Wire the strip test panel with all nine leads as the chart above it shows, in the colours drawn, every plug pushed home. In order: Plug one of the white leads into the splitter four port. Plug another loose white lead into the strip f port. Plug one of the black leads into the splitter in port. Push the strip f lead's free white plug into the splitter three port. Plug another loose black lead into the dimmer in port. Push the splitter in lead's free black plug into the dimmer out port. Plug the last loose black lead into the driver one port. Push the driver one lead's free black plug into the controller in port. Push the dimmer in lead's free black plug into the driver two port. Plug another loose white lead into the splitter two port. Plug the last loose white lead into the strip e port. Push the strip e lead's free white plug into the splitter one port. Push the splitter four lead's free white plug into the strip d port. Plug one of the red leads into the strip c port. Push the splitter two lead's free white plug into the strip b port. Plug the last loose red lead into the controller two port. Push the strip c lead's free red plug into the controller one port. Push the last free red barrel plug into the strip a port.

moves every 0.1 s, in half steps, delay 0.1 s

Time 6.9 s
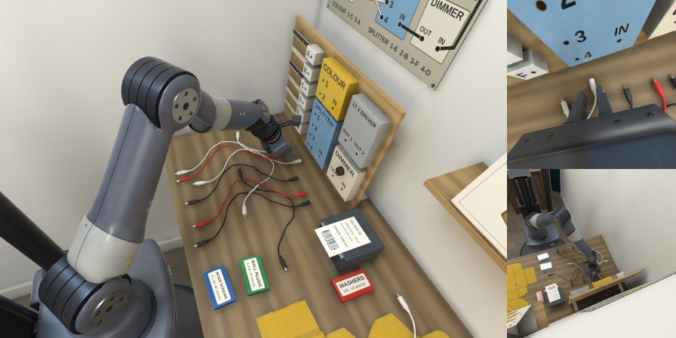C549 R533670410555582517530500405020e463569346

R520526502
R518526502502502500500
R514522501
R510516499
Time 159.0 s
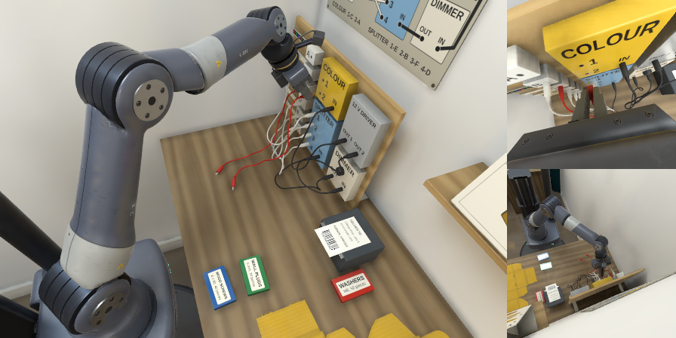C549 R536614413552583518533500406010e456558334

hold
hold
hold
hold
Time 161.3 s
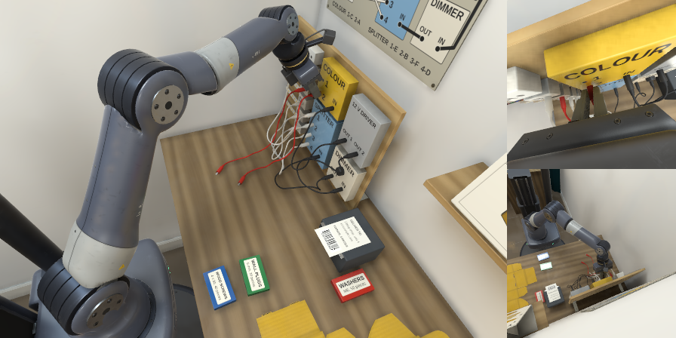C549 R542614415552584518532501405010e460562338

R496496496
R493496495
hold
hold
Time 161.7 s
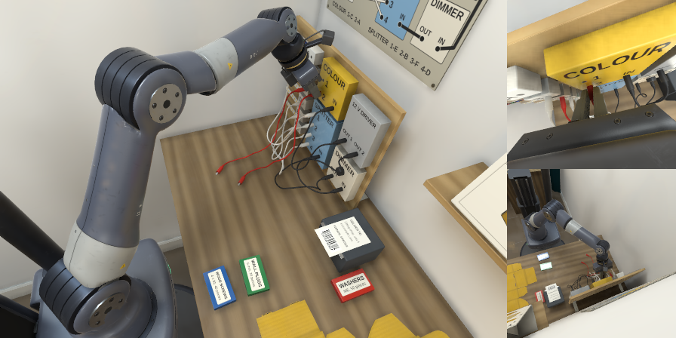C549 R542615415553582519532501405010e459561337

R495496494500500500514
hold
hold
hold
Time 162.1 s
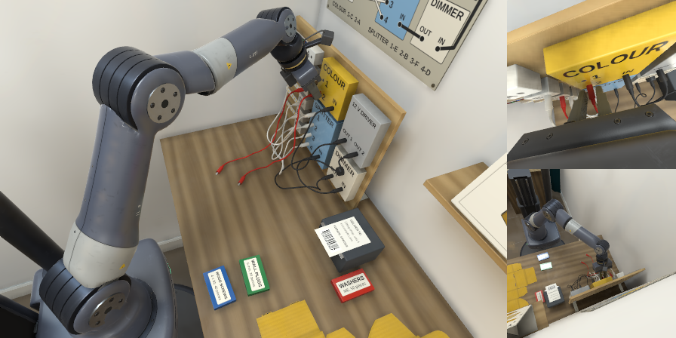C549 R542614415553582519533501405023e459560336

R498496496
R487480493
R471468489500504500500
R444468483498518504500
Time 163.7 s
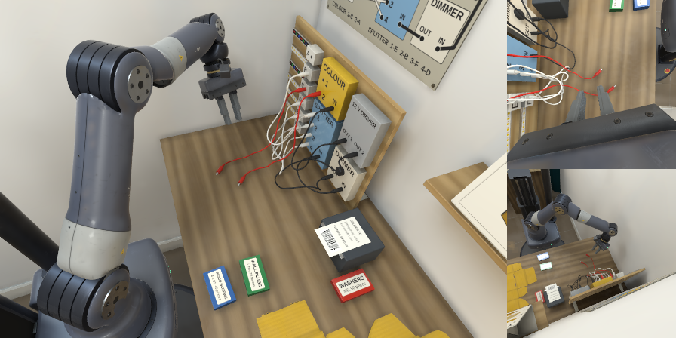C549 R485635407523590463415500447024e445565350

R471602509484574496500
R476602500486564497500
R477598492488552499500
R485572485494532501500
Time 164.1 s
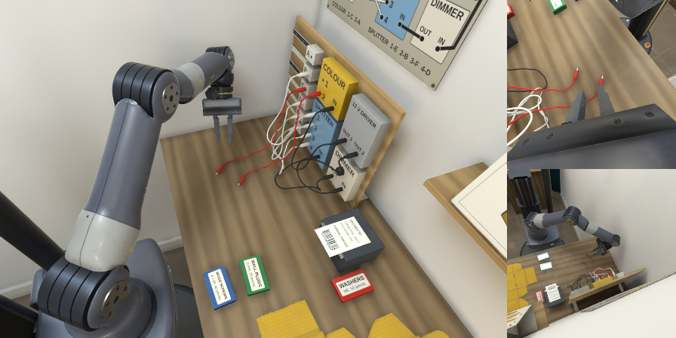C549 R478658409501584446400500498024e451582365

R490548481498516500500
R495520486
R497506494
hold
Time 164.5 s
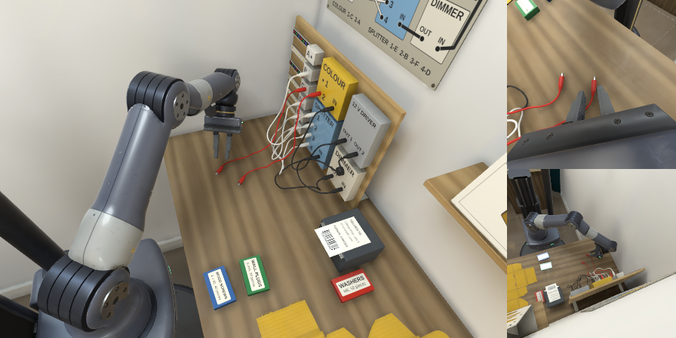C549 R476669406492582443401500514024e454587367

hold
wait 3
R502498500
hold
hold
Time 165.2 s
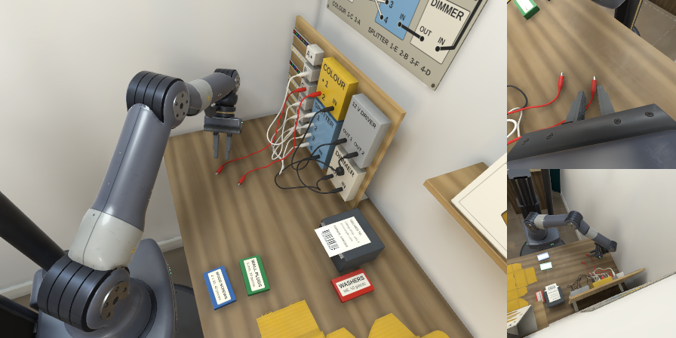C549 R476669406492582443401500514024e454587367

hold
R497510490
R496522482500500502500
R496528478
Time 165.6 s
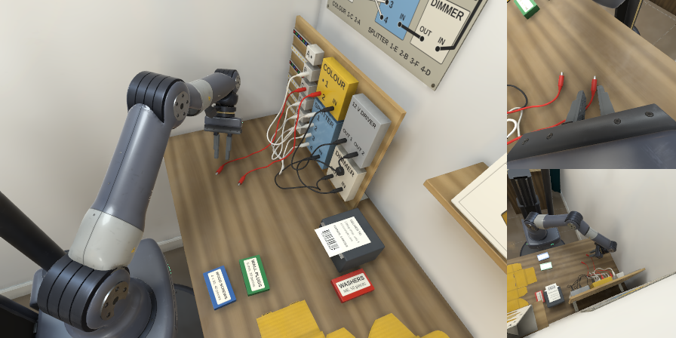C549 R476670406492582443401500514024e454587367

R496530480500502502500
R495524484
R497518488
R499510492
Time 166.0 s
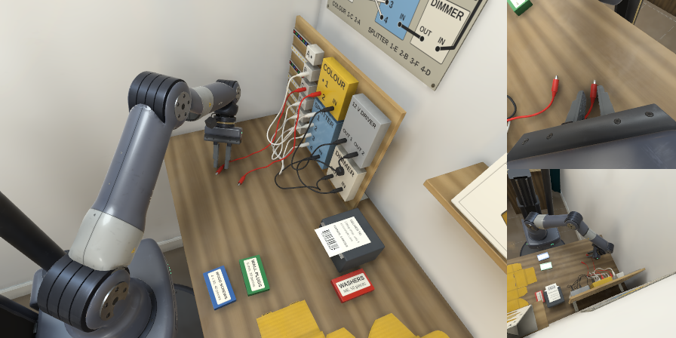C549 R475676402491582443401499515024e454587367

R500504496
hold
hold
R500500498500500500476
hold
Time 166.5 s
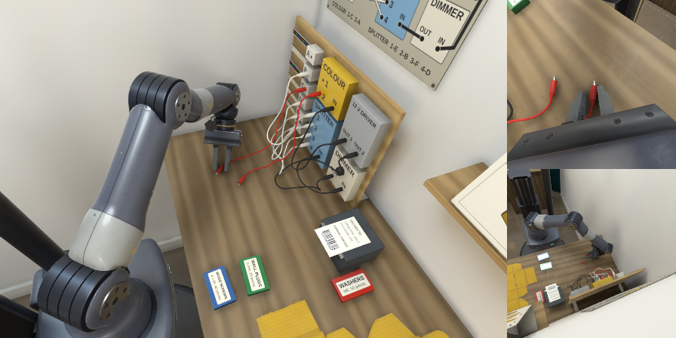C549 R475678401491582443401499515023e454587367

R498500498
hold
hold
hold
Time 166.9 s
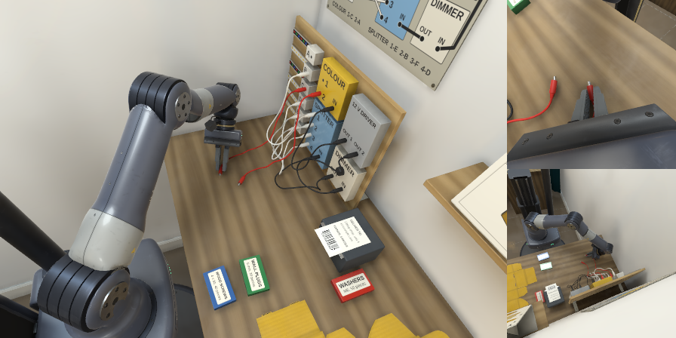C549 R475678401491582443401499515010e454587367

R498490502
R501470508
R505448516500496500500
R510432519500490500500
R520420516502474500500
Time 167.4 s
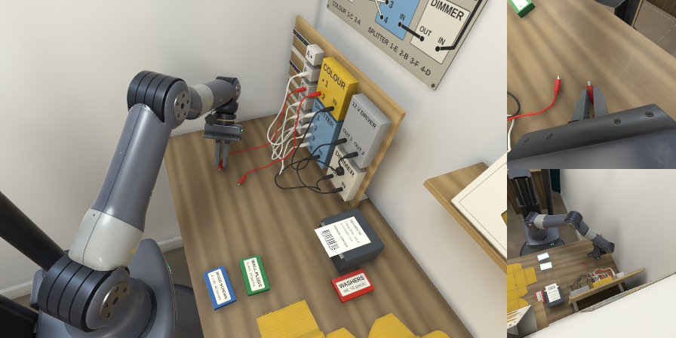C549 R476672403491582443401499514010e454586366

R537412509506452499500
R548408501508434499500
R556410497510422501500
R560410496508418503500
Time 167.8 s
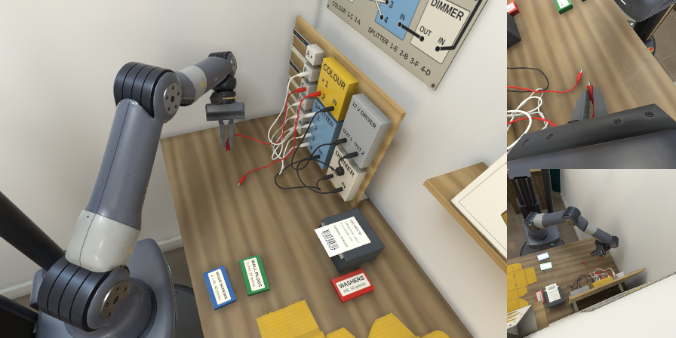C549 R483654406509584447402499482010e450578362

R562410498506416501500
R564412500502418502500
R568412502500418500500
R573412503500416498500
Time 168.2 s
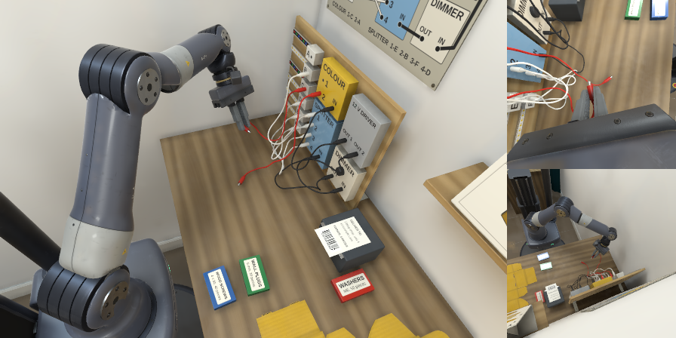C549 R496635406536587465431499428010e447565349

R575410505500416496500
R577414507497420494500
R579418509497422494500
R583430510499430494500
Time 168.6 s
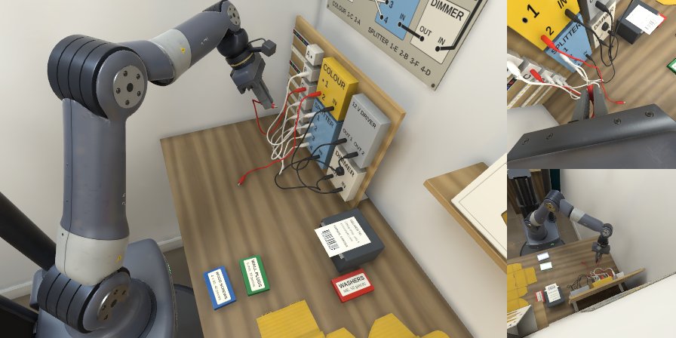C549 R515614408552585496493500400010e447555334

R590444514501440494500
R582464516501458494500
R564486516502476496500
R539500510
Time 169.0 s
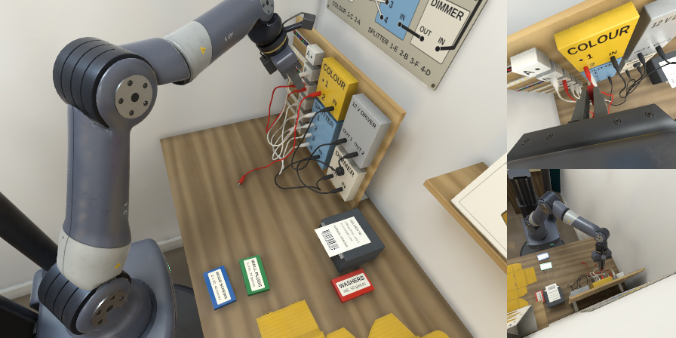C549 R531604411553584516529500404010e452556332

R514500503500498500500
R502498498
R500498498
hold
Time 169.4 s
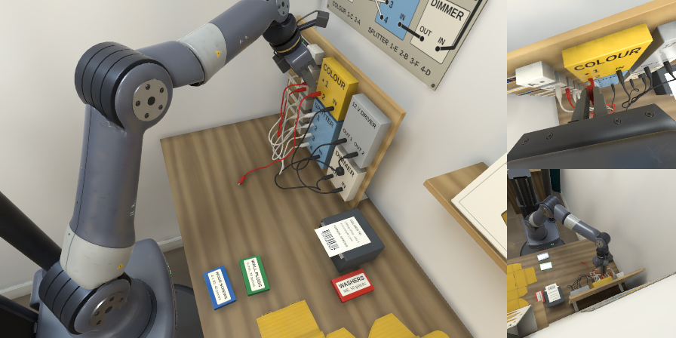C549 R536604413552583518533500406010e456558334

hold
hold
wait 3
R504496498502500498500
R510496499
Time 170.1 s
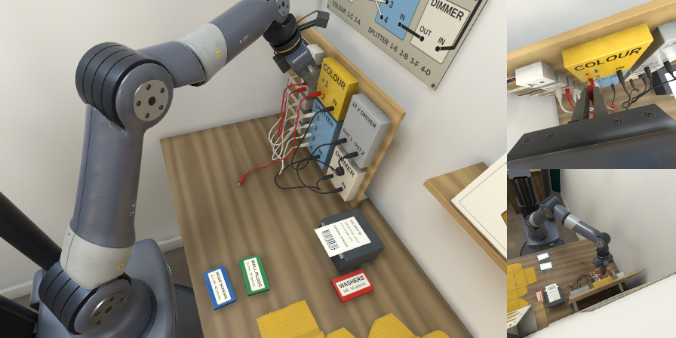C549 R536605413552583518533500406010e456558334

R512498501
R514498503
R514498503
R512498501
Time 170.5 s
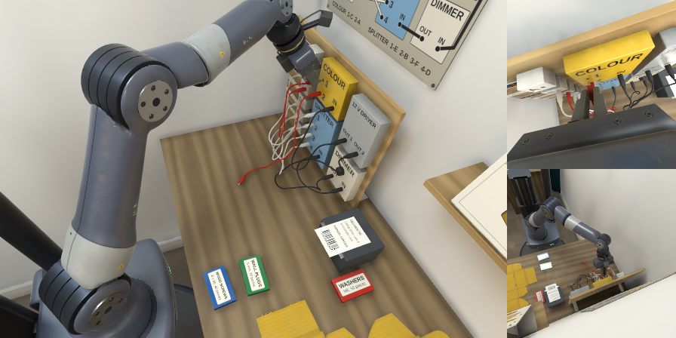C549 R539604414553583519533500406010e458559336

R512498501
R518498502
R522500504
R524502504
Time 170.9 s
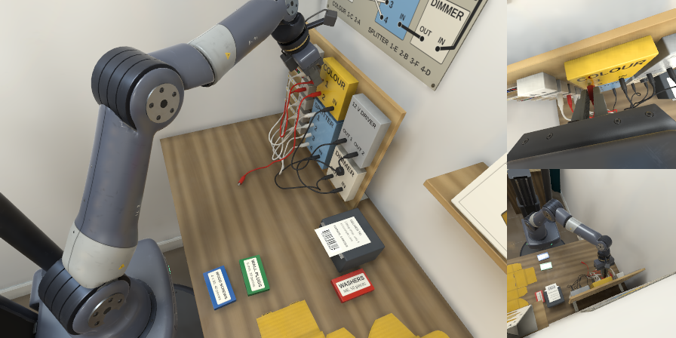C549 R541604414552583518533500406010e459561337

R525504506
R520506504
R506502497
R495498494
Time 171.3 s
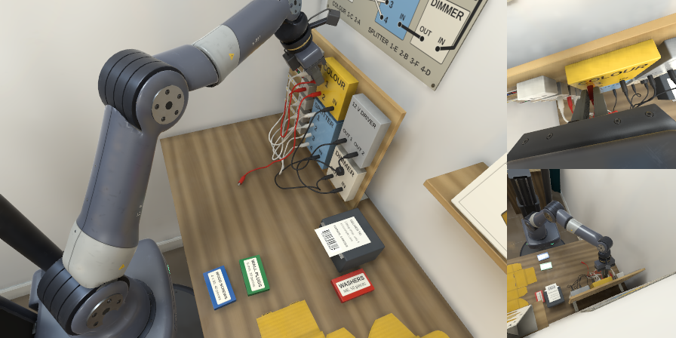C549 R542604415552584518533500406010e461562338

R493496495502500498500
hold
hold
R495496494500502500516
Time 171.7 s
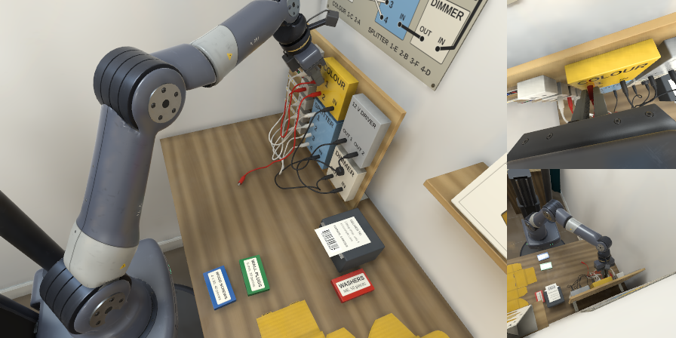C549 R542604415553582520533501406010e459560337

hold
R495496494500500500500
hold
R498496496
